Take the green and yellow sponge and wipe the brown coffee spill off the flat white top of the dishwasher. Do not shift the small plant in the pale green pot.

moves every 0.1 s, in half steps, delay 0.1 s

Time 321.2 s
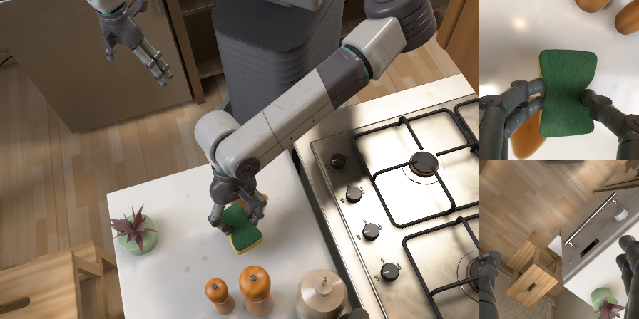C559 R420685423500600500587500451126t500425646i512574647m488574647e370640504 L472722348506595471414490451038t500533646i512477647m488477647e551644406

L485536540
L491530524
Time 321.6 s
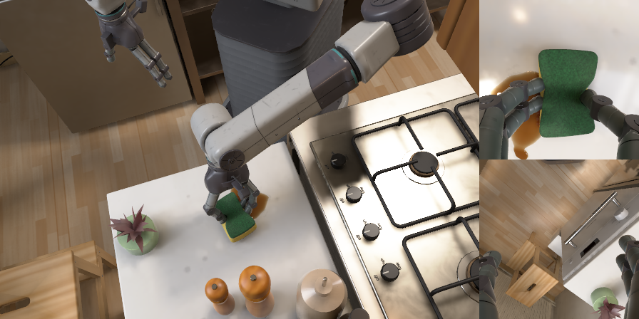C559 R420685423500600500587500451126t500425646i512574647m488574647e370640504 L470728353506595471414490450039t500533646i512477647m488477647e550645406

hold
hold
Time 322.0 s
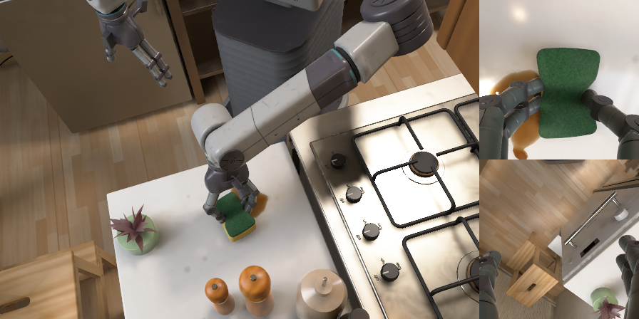C559 R420685423500600500587500451126t500425646i512574647m488574647e370641504 L469729354506596471414490450040t500534646i512477647m488477647e550645406

L529500521
L541500526t500494500
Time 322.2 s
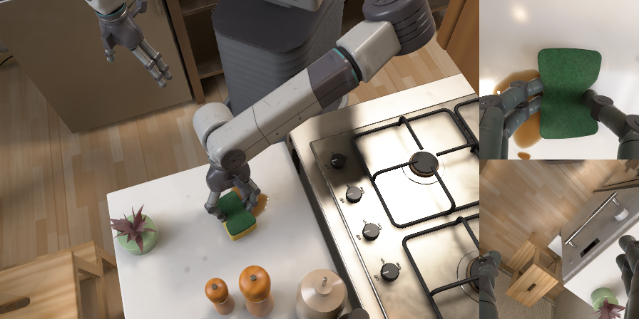C559 R420685423500600500587500451126t500425646i512574647m488574647e370641504 L472729356506596471414490451040t500534646i512477647m488477647e553644406

L545500527
L547500528e541506503
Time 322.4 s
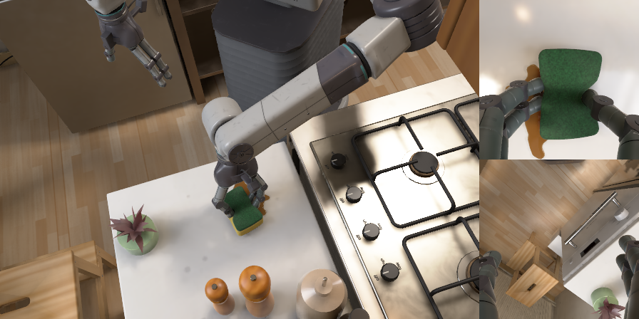C559 R420685423500600500587500451126t500425646i512574647m488574647e370641504 L476729358506595471414490451040t500535646i512477647m488477647e557643407

L547502528
L547502528
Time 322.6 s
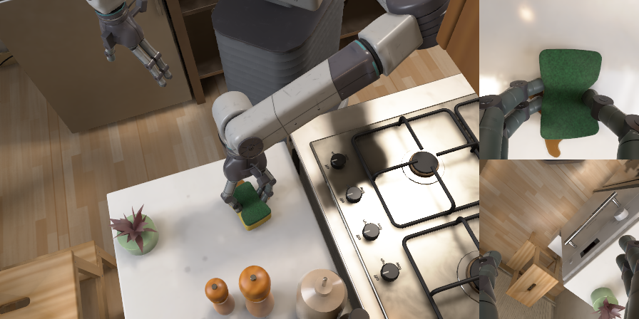C559 R420685423500600500587500451126t500425646i512574647m488574647e370640505 L481729361505595471414490451041t500535646i512477647m488477647e563643408

L544502531
L528500539
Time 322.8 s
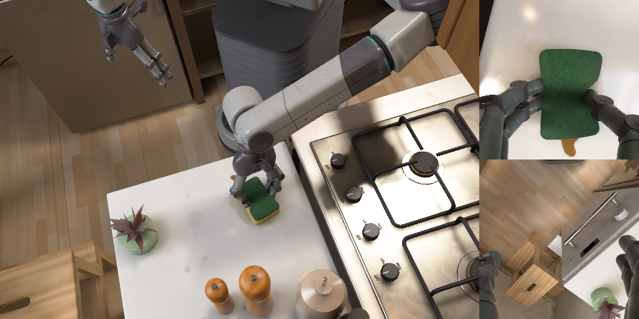C559 R420685423500600500587500451126t500425646i512574647m488574647e370640504 L486729364505595471414490451040t500535646i512477647m488477647e568643409

L507500545
L487500547
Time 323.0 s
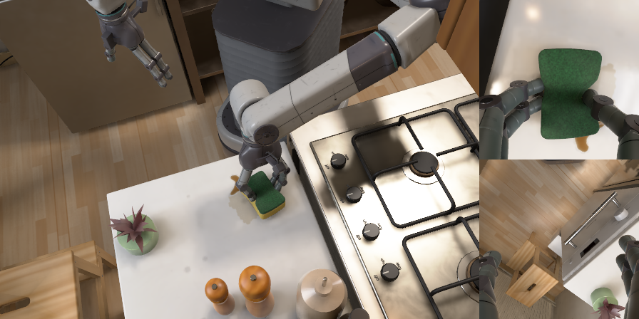C559 R420685423500600500587500451126t500425646i512574647m488574647e370640504 L487729369505595471414490451040t500535646i512477647m488478647e569642410

L476500545
L468500541
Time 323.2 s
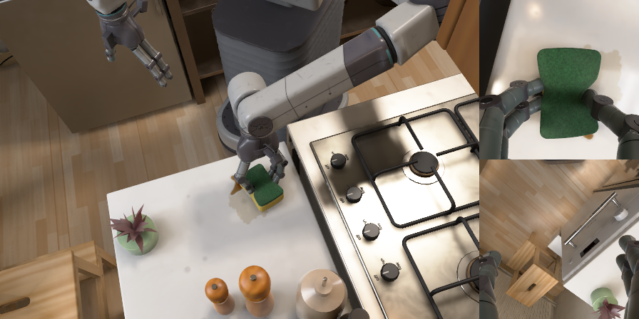C559 R420685423500600500587500451126t500425646i512574647m488574647e370640504 L484729373506595471414490451040t500535646i512477647m488477647e567641410

L464500535e464502491
L458500517
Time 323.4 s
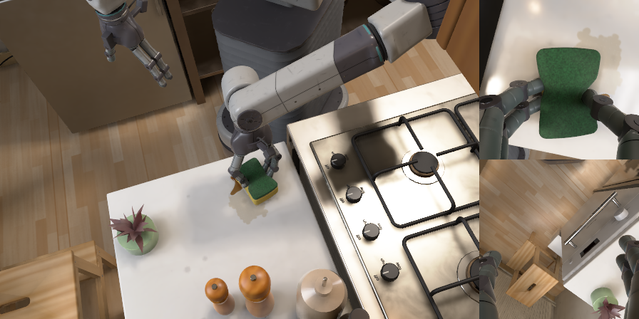C559 R420685423500600500587500451126t500425646i512574647m488574647e370640504 L480729377506595471414490450040t500534646i512477647m488477647e564640409

L456500497
L453500485
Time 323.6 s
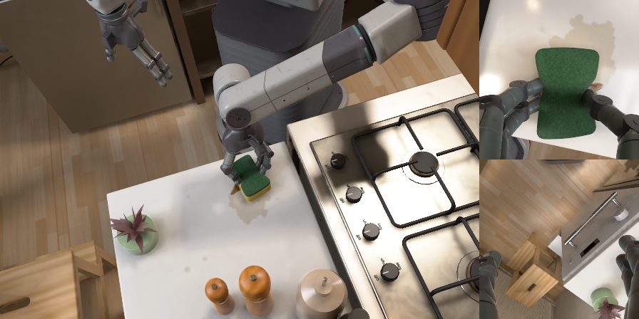C559 R420685423500600500587500451126t500425646i512574647m488574647e370640504 L476729376506596471414491450040t500534646i512476647m488477647e559640408

L454500477
L454500475
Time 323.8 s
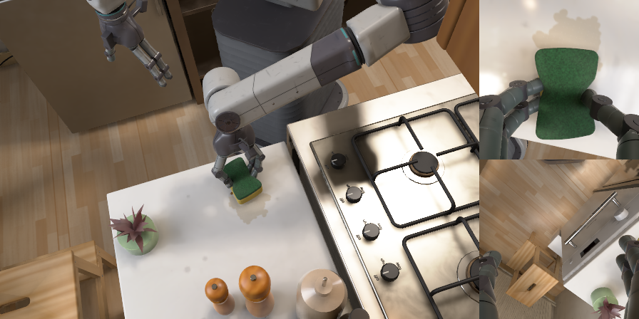C559 R420685423500600500587500451126t500425646i512574647m488574647e370640504 L471729374506596471414491450040t500534646i512476647m488477647e554641407

L458500476e460534483
L461500478e470554480
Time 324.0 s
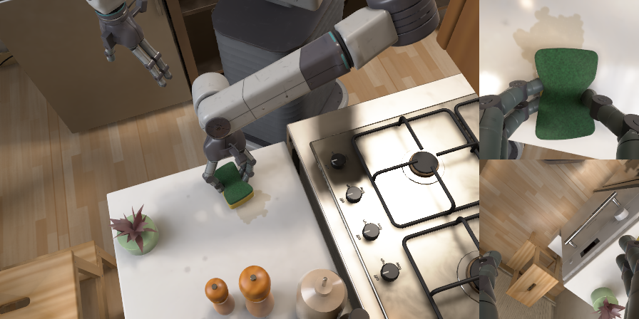C559 R420685423500600500587500451126t500425646i512574647m488574647e370641504 L466729371506596471414491451040t500534646i512476647m488477647e550643406

L473502483e480558481
L485498490e488534490
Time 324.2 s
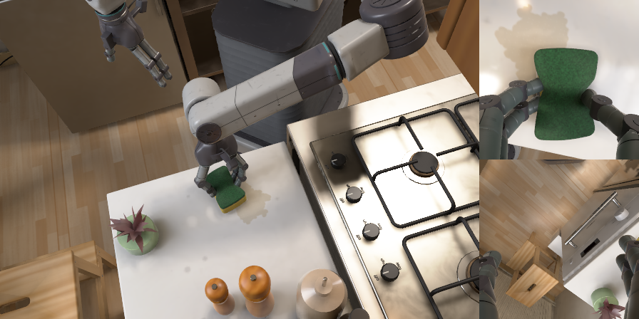C559 R420685423500600500587500451126t500425646i512574647m488574647e370640504 L462729369506596472414491450040t500533646i512476647m488476647e548649404

hold
hold
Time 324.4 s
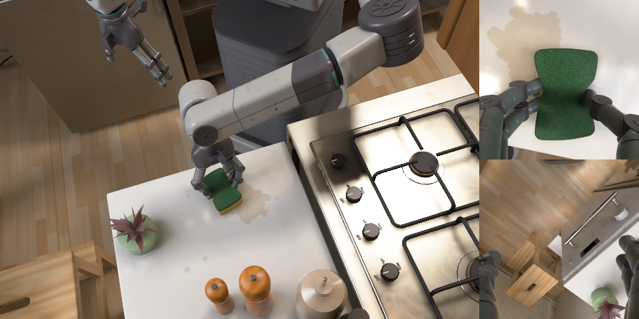C559 R420685423500600500587500451126t500425646i512574647m488574647e370641504 L462729369506596472414491450040t500533646i512476647m488476647e548650404

L500500500500500500500
L501498498
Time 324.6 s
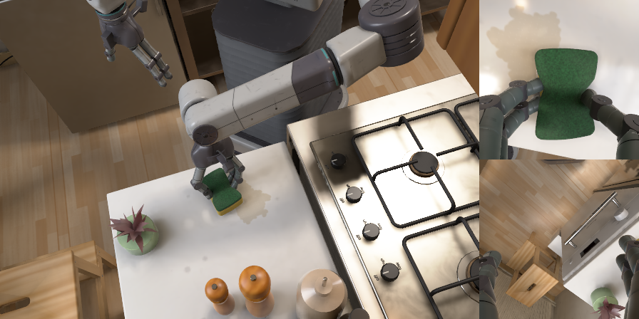C559 R420685423500600500587500451126t500425646i512574647m488574647e370641504 L462729369506596472414491450040t500533646i512476647m488476647e548650404

L502482494
L507466485
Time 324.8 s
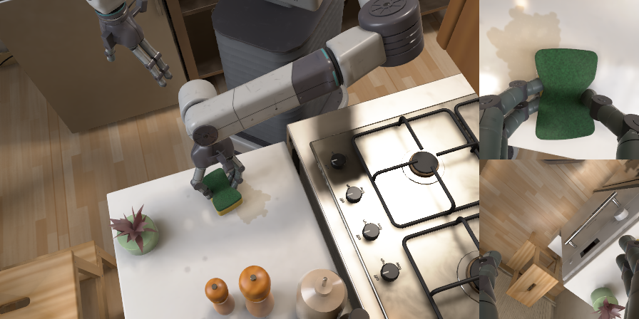C559 R420685423500600500587500451126t500425646i512574647m488574647e370641504 L462728368506596472414491450040t500534646i512476647m488476647e548650404

L518456466
L529454443
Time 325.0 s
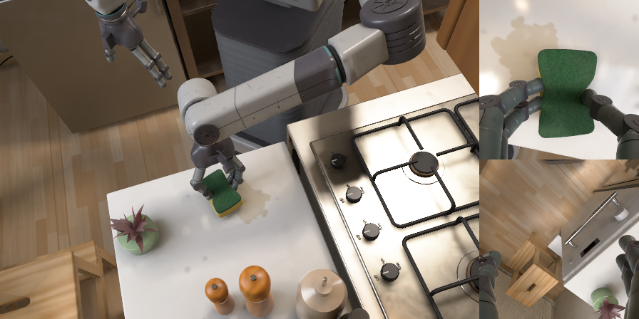C559 R420685423500600500587500451126t500425646i512574647m488574647e370641504 L464724365506596472414491450040t500534646i512476647m488476647e550648405

L537468424e513512497
L542486415
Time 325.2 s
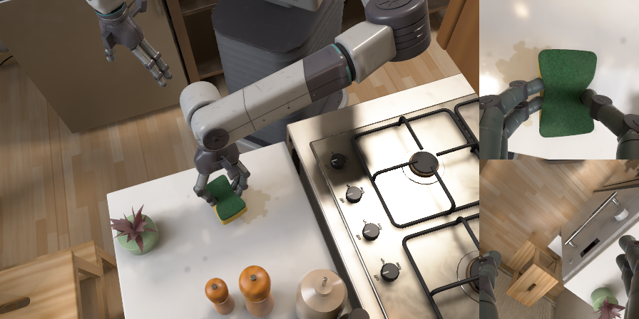C559 R420685423500600500587500451126t500425646i512574647m488574647e370640504 L467720356506596472414491450040t500534646i512476647m488476647e552649405

L543502414
L542510415
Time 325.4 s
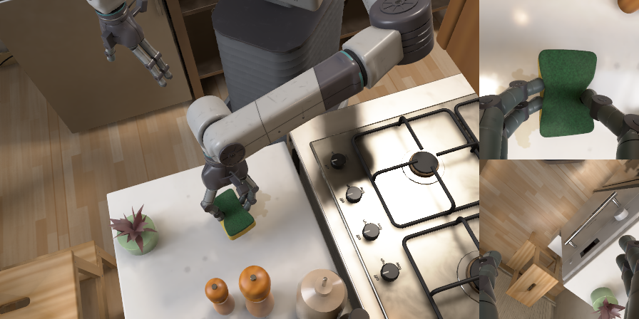C559 R420685423500600500587500451126t500425646i512574647m488574647e370640504 L472720346506596472414491450040t500534646i512476647m488476647e553650404

L531522435
L523530454
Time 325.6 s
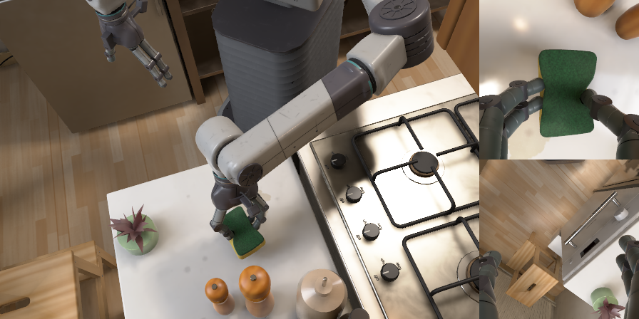C559 R420685423500600500587500451126t500425646i512574647m488574647e370640504 L476723338506596472414491450040t500534646i512476647m488476647e552652404

L514528473
L507520488
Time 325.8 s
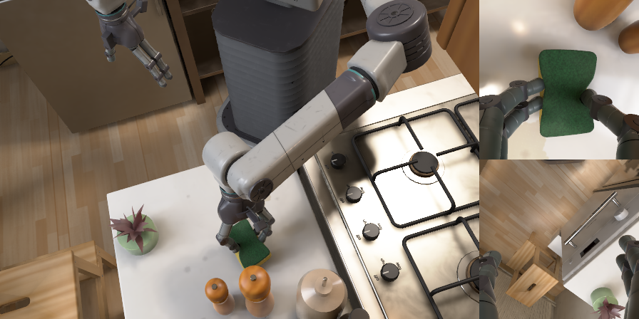C559 R420685423500600500587500451126t500425646i512574647m488574647e370640504 L478726334506596472414491450040t500534646i512476647m488476647e552654403

L503510497
hold
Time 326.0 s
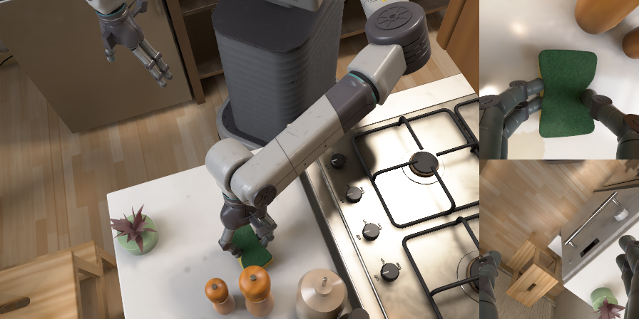C559 R420685423500600500587500451126t500425646i512574647m488574647e370640504 L478728334506596472414491450040t500534646i512476647m488476647e552655403

hold
hold
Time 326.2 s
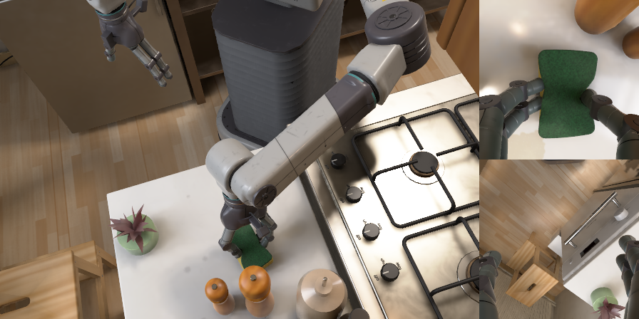C559 R420685423500600500587500451126t500425646i512574647m488574647e370640504 L478728334506596472414491450040t500534646i512476647m488476647e552655403

L500496503t500498499i500501500m500501500
L500494503t500509501i500486502m500486502
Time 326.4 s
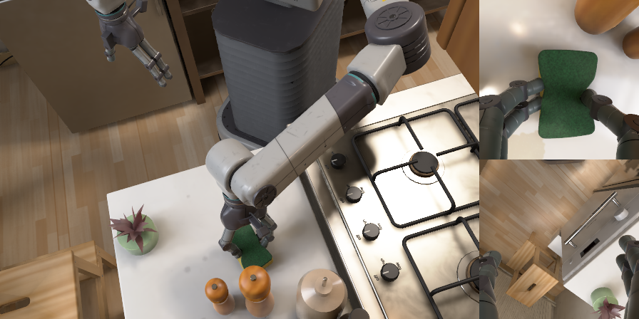C559 R420685423500600500587500451126t500425646i512574647m488574647e370640504 L478728334506596472414491450041t500534646i512476647m488476647e552655403

L502492504t500522500i500470501m500470501e494510498
L501488506t500524499i500467499m500468499
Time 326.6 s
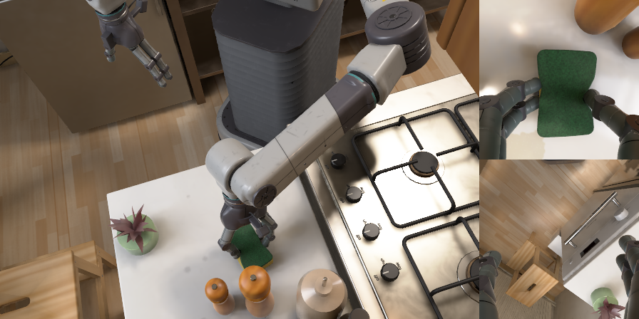C559 R420685423500600500587500451126t500425646i512574647m488574647e370640504 L478727334506596472414491450062t500543647i512464649m488464649e552655403

L500474510t500519498i500475497m500475497
L497456516i500488498m500488498
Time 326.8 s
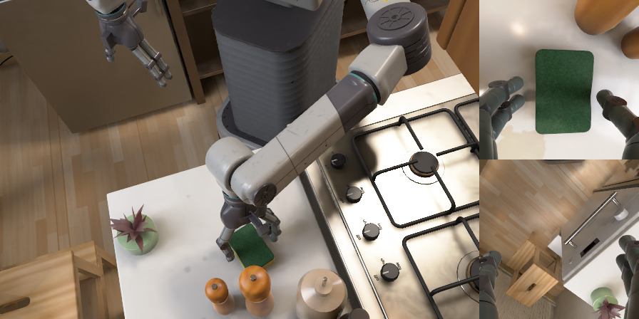C559 R420685423500600500587500451126t500425646i512574647m488574647e370640505 L478725334506596472414491450096t500558646i512445648m488445648e553654403

L495430522t500503500
L493412528e498474506
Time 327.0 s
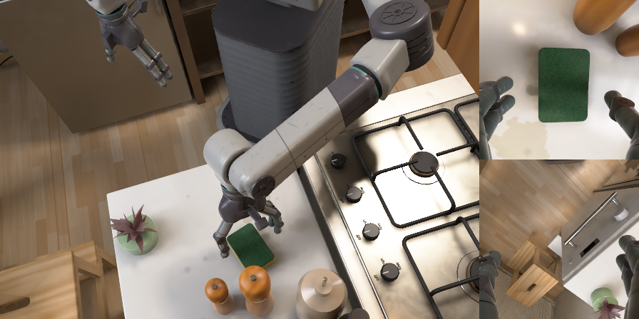C559 R420685423500600500587500451126t500425646i512574647m488574647e370640505 L478719336506596471414491451103t500561645i512441647m488441647e553651404

L494404529
L496408527
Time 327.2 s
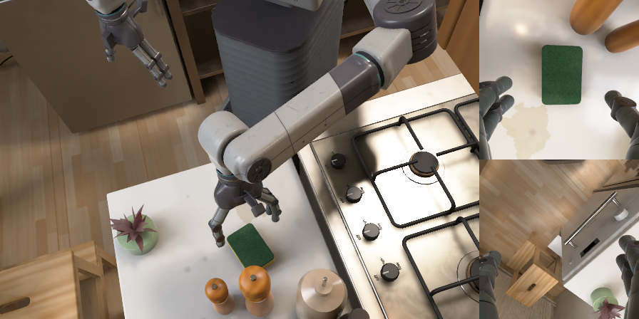C559 R420685423500600500587500451126t500425646i512574647m488574647e370640504 L477708339506596471414491450103t500561646i512440647m488440647e554648405

L495424522
L496448517
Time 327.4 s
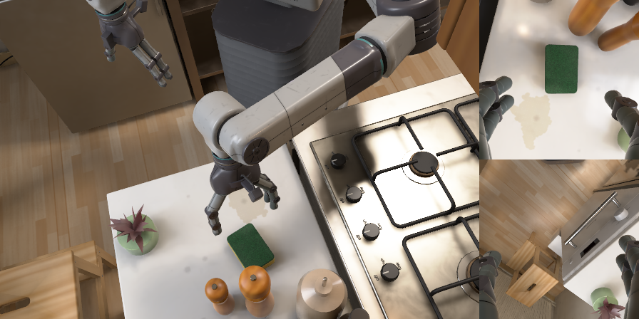C559 R420685423500600500587500451126t500425646i512574647m488574647e370640504 L476700342506596471414491451103t500561646i512440647m488440647e555644406

L500474510
hold
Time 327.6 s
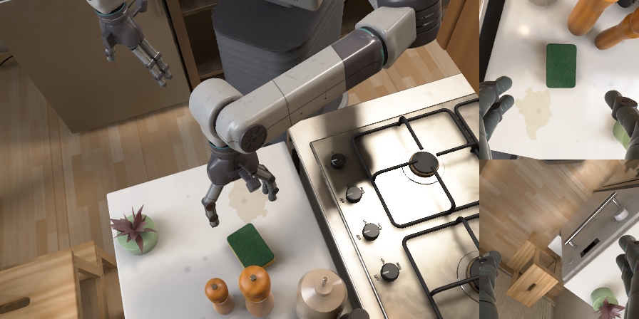C559 R420685423500600500587500451126t500425646i512574647m488574647e370640504 L476697343506596471414491450103t500561646i512440647m488440647e555642407

hold
hold
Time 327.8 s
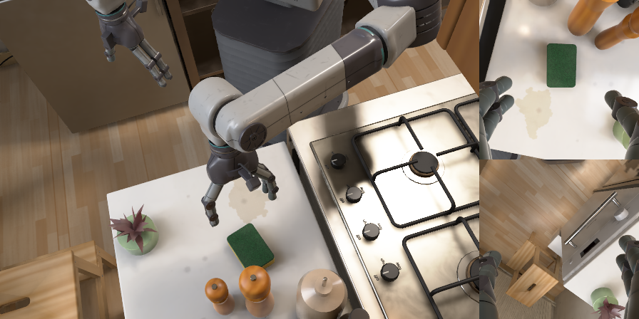C559 R420685423500600500587500451126t500425646i512574647m488574647e370640504 L476697342506596472414491450103t500561646i512440647m488440647e555642407

L500496503
hold
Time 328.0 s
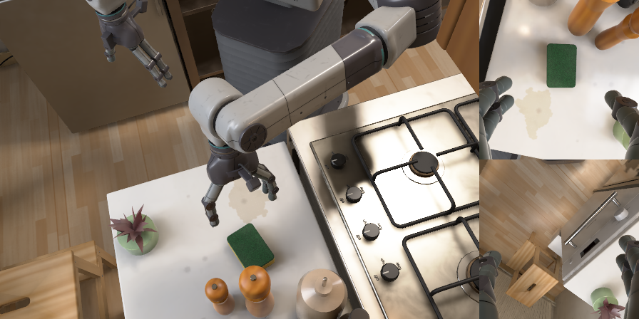C559 R420685423500600500587500451126t500425646i512574647m488574647e370640504 L476697342506596472414491450103t500561646i512440647m488440647e555642407

hold
hold
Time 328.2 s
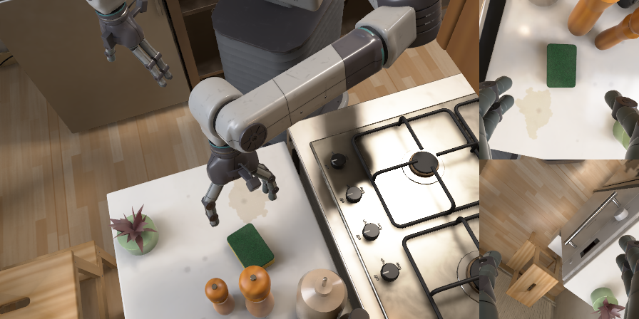C559 R420685423500600500587500451126t500425646i512574647m488574647e370640504 L476697342506596472414491450103t500561646i512440647m488440647e554642407

hold
hold
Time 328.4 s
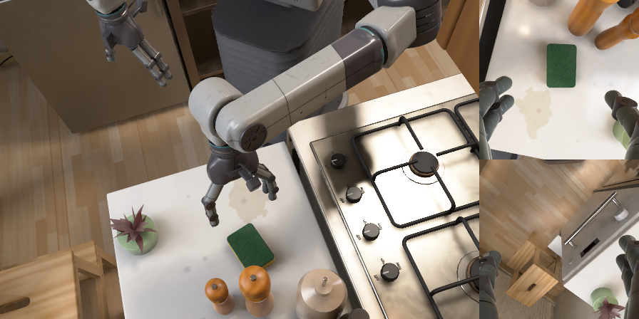C559 R420685423500600500587500451126t500425646i512574647m488574647e370640504 L476697342506596472414491450103t500561646i512440647m488440647e554642407

hold
hold
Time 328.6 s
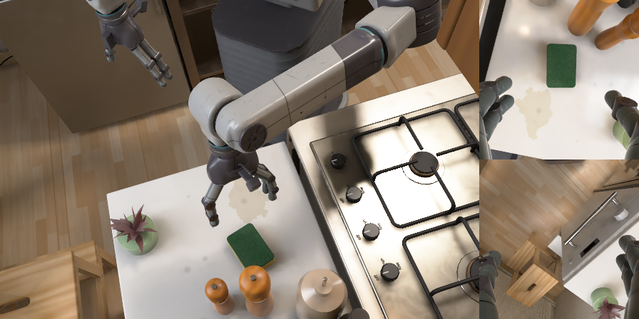C559 R420685423500600500587500451126t500425646i512574647m488574647e370640504 L476697342506596472414491450103t500561646i512440647m488440647e554642407

hold
hold
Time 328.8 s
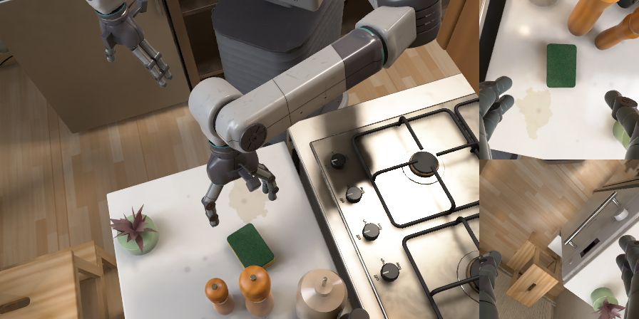C559 R420685423500600500587500451126t500425646i512574647m488574647e370640504 L476697342506596472414491450103t500561646i512440647m488440647e554642407

hold
hold
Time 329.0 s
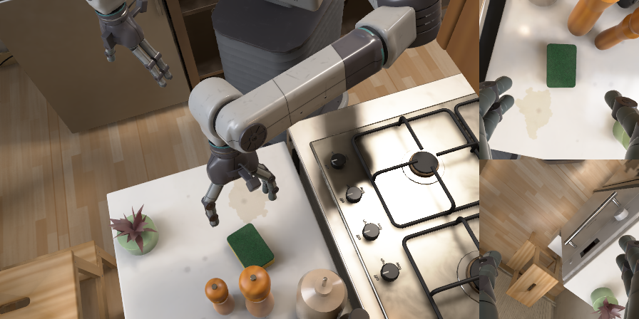C559 R420685423500600500587500451126t500425646i512574647m488574647e370640504 L476697342506596472414491450103t500561646i512440647m488440647e554642407

done
